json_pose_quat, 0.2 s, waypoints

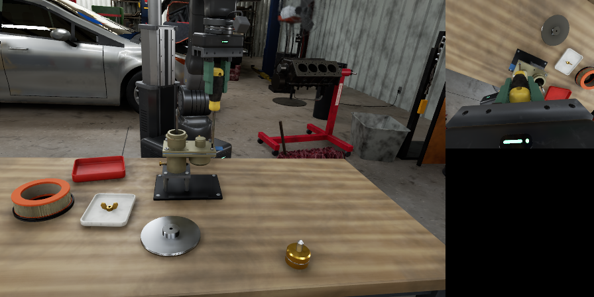R 400 -287 289, 1 0 -100, -25 -97 0, 31. Base. Camera 862 -846 439, -56 73 -39, 77 63 7
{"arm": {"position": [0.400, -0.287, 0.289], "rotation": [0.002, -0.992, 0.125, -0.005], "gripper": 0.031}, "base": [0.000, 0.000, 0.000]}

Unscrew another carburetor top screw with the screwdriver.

{"arm": {"position": [0.400, -0.286, 0.287], "rotation": [0.002, -0.991, -0.132, 0.000], "gripper": 0.022}}
